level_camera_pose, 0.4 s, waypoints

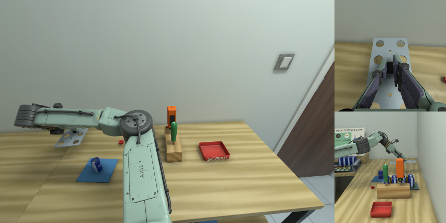R -471 423 544, -10 71 70, 99 0 14, 13. Base. Camera 553, 0 52 85, 100 0 0
R382606386490571570599500514013 B500500500

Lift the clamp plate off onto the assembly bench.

R379622386489571570599500515007
